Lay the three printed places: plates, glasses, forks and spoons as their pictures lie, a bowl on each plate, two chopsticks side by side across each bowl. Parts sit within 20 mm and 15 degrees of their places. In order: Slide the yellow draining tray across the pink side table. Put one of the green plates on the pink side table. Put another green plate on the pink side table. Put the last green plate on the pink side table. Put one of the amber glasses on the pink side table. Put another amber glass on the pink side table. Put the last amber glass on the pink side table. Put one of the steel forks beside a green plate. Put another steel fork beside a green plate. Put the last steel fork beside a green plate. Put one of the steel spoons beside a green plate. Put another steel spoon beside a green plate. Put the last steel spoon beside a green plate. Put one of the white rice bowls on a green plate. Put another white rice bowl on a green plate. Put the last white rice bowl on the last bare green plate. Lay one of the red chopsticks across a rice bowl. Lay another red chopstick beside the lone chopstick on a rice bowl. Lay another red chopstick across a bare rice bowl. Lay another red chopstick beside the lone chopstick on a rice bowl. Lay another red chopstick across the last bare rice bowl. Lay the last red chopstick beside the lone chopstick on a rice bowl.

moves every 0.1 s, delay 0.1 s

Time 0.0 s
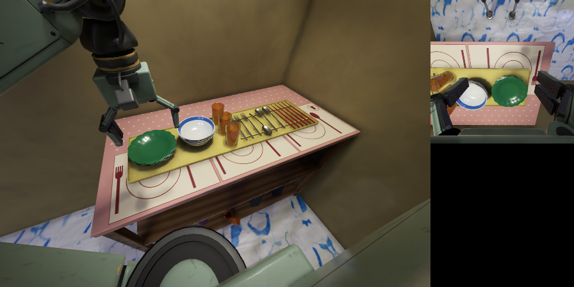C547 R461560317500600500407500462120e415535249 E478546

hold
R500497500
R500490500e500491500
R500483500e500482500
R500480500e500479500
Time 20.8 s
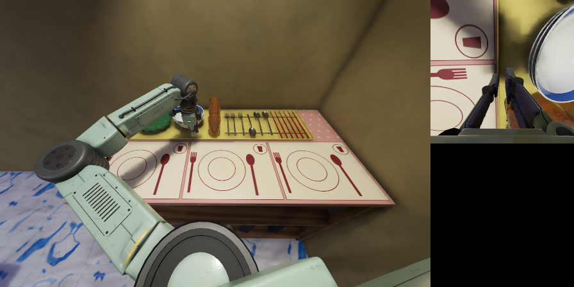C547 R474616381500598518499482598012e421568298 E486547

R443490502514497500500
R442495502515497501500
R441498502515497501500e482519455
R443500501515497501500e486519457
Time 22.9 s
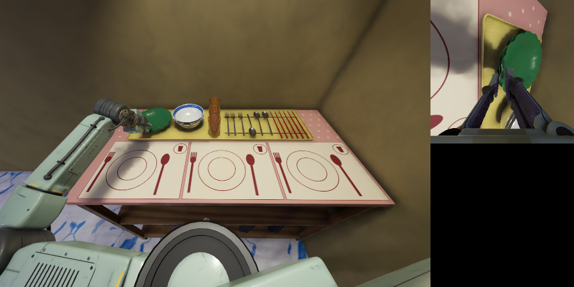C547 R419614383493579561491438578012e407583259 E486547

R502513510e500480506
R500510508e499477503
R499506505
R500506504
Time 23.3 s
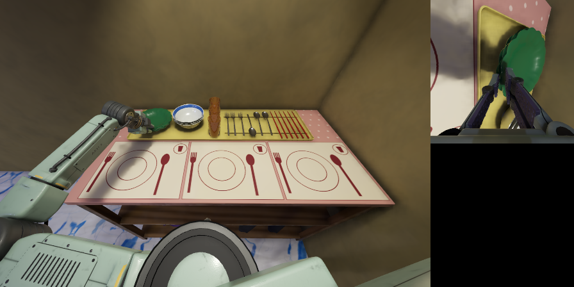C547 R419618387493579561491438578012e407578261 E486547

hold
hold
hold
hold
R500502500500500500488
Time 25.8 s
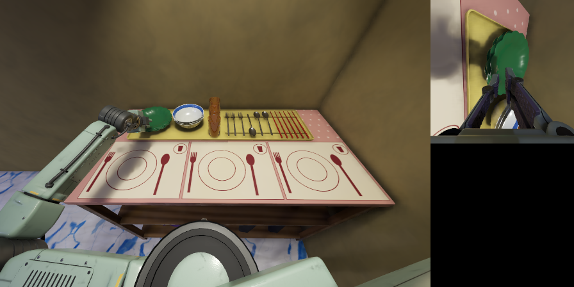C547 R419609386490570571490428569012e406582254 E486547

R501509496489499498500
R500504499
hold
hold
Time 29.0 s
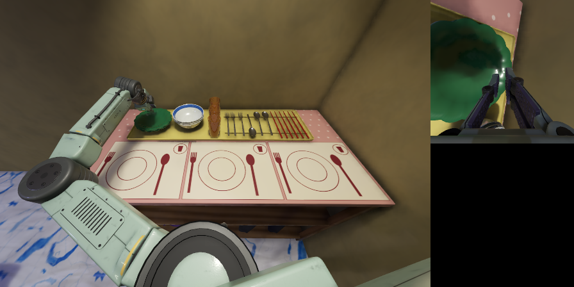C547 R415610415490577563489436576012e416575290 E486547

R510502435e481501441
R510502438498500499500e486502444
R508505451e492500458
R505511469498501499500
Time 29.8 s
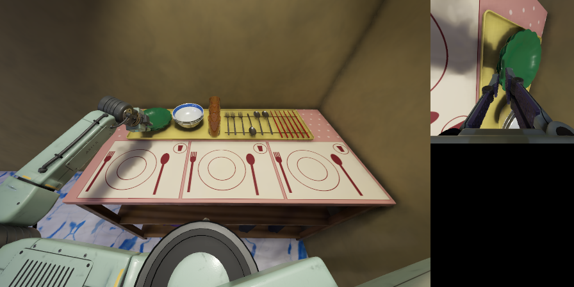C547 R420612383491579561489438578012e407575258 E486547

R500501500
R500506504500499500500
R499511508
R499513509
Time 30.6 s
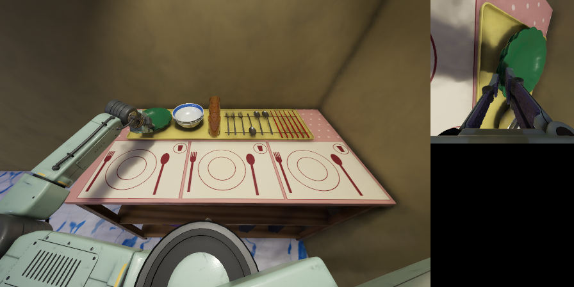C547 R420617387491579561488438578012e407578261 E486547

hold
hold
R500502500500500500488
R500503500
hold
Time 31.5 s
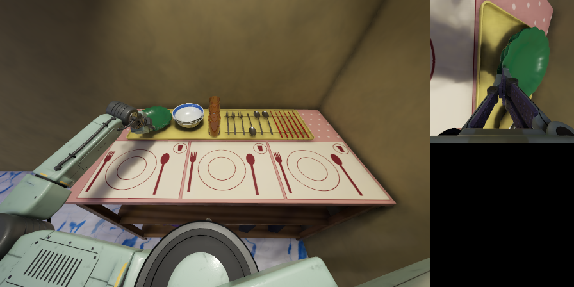C547 R420618387490579561488438578000e407578262 E486547

R500489500511500501500
R499490500509499501500
hold
R501500501
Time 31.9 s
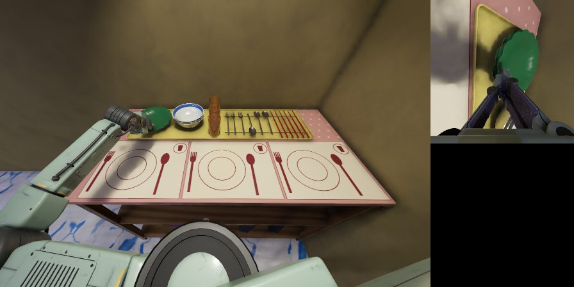C547 R420615387489571569488430571000e407581257 E486547

hold
R500497501500500500512
R499489503
R498484511
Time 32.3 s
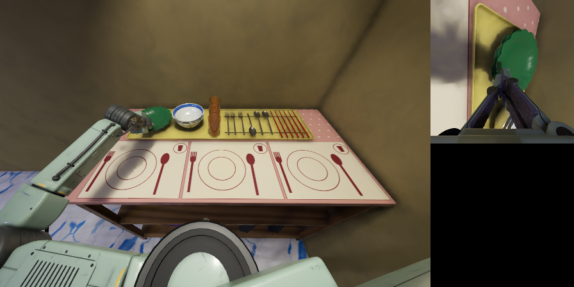C547 R420614388489571569488430570000e407581258 E486547

R495489531498500500500
R492496550497500500500
R492500560497500499500
R491500564497500499500
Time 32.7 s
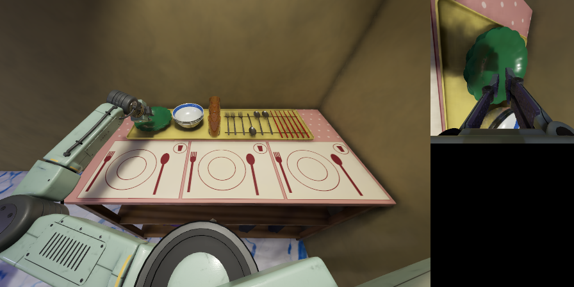C547 R417610403490574567488432573012e409578270 E486547

R491500563498500500500
R491502558498500501500
R494509540
R497514522
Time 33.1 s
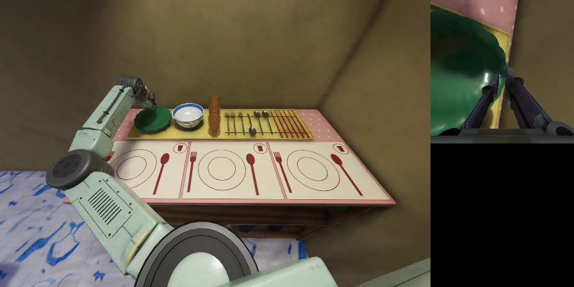C547 R414611429491577563488436576012e421577298 E486547

R498515507
R499512498500500500500e497499497
R500510495500500500500e495496494
R500509496e496501494
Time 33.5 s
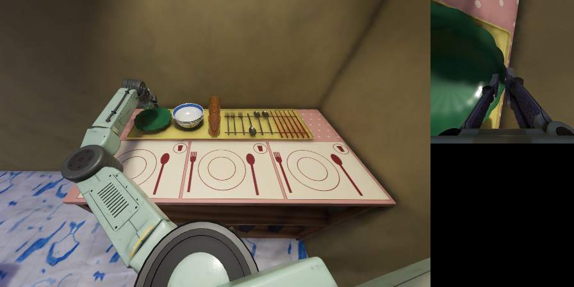C547 R413616431490577563488436576012e424579303 E486547

R500510496
R500509495
R500508495
R500506496
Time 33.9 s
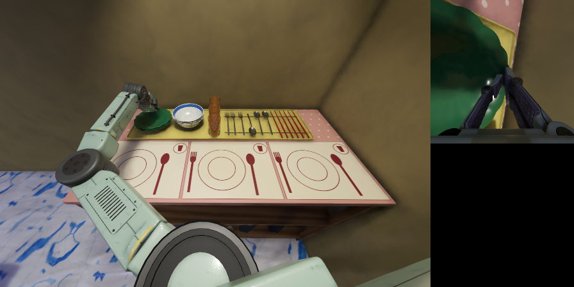C547 R414619429490576564488435575009e422580301 E486547

hold
hold
R500491500
R500480499
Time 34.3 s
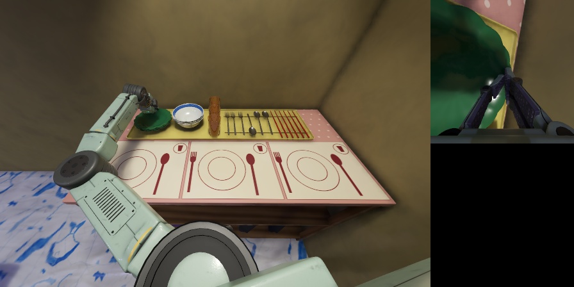C547 R414619429490576564488435575009e422580299 E486547

R501472495
R502475487499500500500
R504484470e484489474
R507493451499500500500e476491456
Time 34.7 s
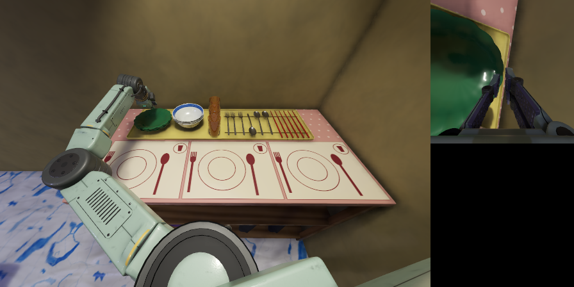C547 R414609424490577563488436576012e421576298 E486547

R509498440498500499500
R510500437
R510500437498500499500e483499445
R509502441e488498448
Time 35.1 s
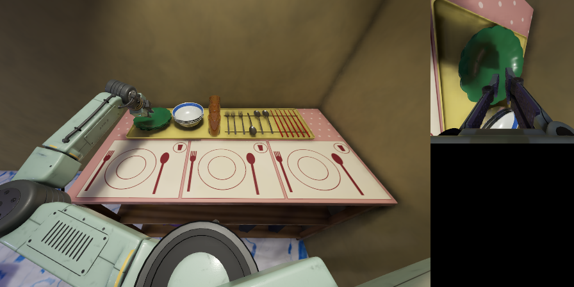C547 R418607399490578562488437577012e410573276 E486547

R507506455
R504511472498501499500
R502509486
hold
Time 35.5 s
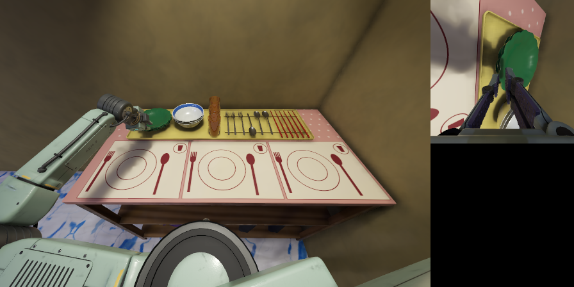C547 R421610382491579561488438578012e407575258 E486547

hold
hold
R500505506500499500500
R500510511
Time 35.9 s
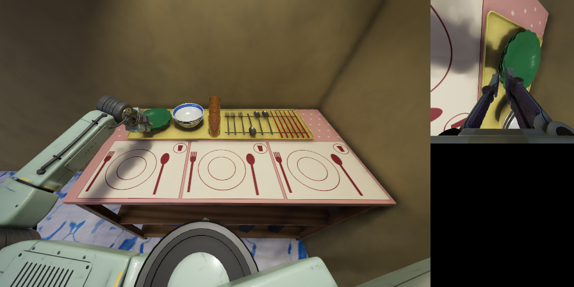C547 R421611382491579561487439578012e407575257 E486547

R500512512e501503511
R499510509e500502508
R499508506e500501505
R499507504e501503505
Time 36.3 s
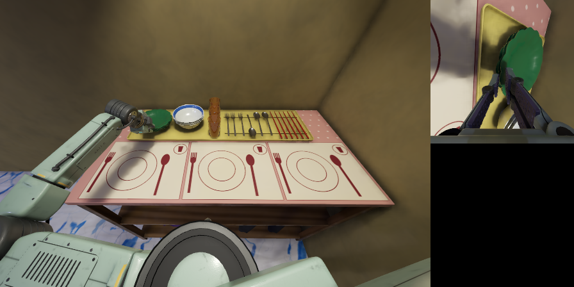C547 R421617386490579560487439578012e407578261 E486547

R499504504
R500503503
hold
R500501501
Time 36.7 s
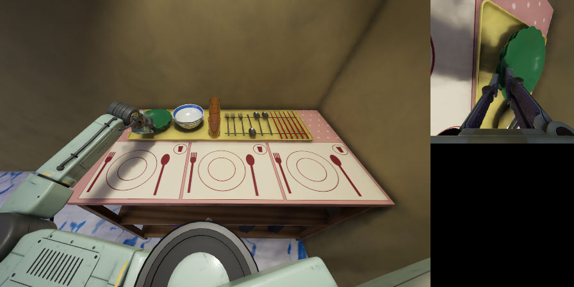C547 R420619387490579560487439578012e407579263 E486547

hold
hold
R500502500500499500488
R500503500
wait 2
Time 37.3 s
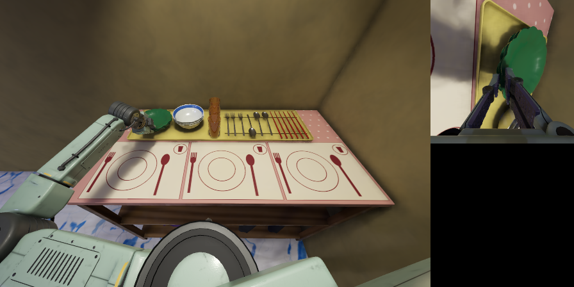C547 R420620387490579560486439578009e407579263 E486547

hold
hold
hold
R500499499502500501500
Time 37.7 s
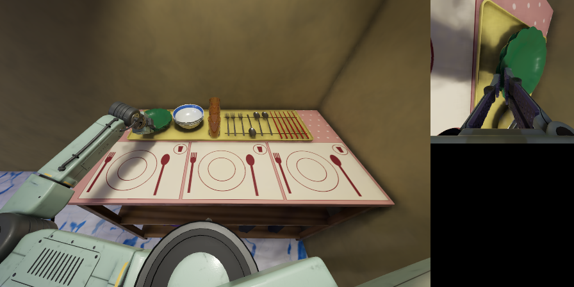C547 R420619388490579561486438577007e407580263 E486547

R500495499505500501500
R500492500508500501500
R500492500511501502500
R500491502514500502500
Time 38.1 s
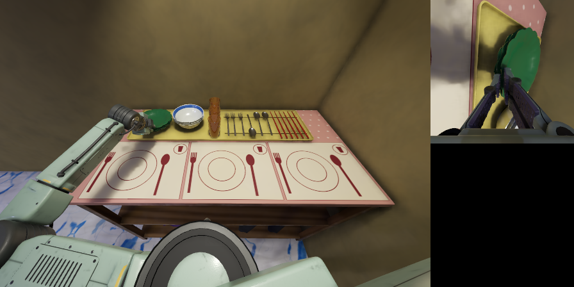C547 R420618387488574566487433573006e407582259 E486547

R499490503516500503500
R499491505519500503500
R499494505519500503500
R500497503512500502500
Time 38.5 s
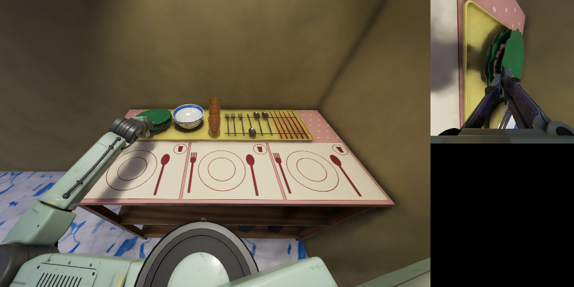C547 R420614389486555582491417554004e407592251 E486547

hold
hold
hold
R500500500501501500510
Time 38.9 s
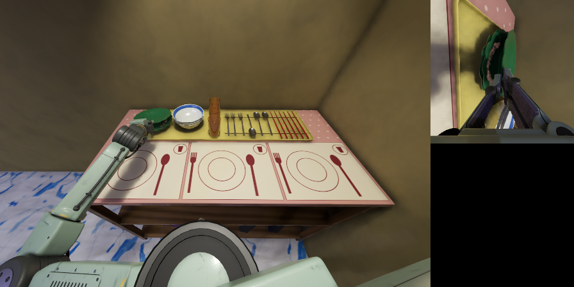C547 R420613389485546587492411545004e409599249 E486547

R500500500501501500506
R500500500500500500500
hold
hold
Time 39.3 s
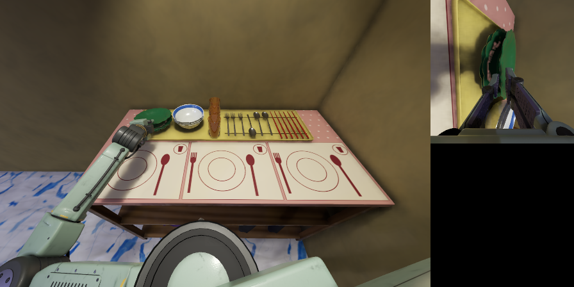C547 R420613389485546588492411545012e409600249 E486547

R499500503
R499500507e499496506
R499501509
R499503508
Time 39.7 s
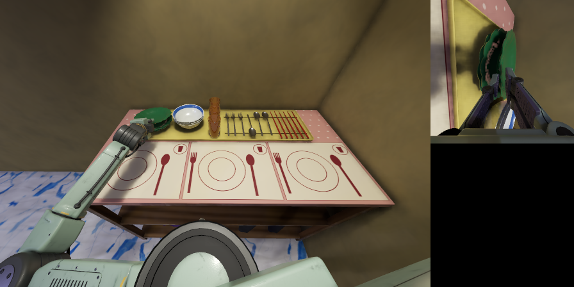C547 R420613391485546588492411545012e408599250 E486547

R498504506
R499503504
hold
R500500501
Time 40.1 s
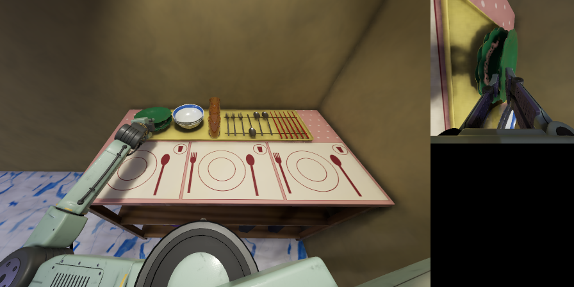C547 R419615394485546588492411545012e409599252 E486547

hold
hold
R500500500500500500488
hold
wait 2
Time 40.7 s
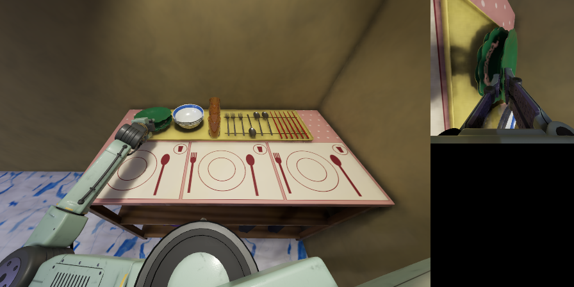C547 R419615394485546588492411545005e409599253 E486547

hold
hold
hold
hold
R500490500
